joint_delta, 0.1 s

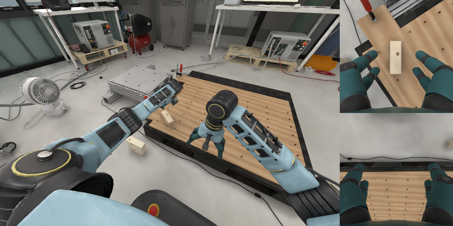R joints 61 6 -62 96 61 -115 -14, 409 28 285, 0 0 -100, 0 100 0, 112, tips 19 -66 131, 19 66 131, -19 66 131, -19 -66 131. L joints 55 21 -39 52 17 -83 161, 663 348 185, 29 37 -88, 83 -56 3, 67, tips 19 42 131, 19 -42 131, -19 -42 131, -19 42 131. Torso joints 159. Camera 124 39 724, 62 33 -71, 47 -88 0

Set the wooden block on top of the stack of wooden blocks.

R493503494500494509498500 L499496498486498513501500t500500500i500500500m500500500r500500500 T473
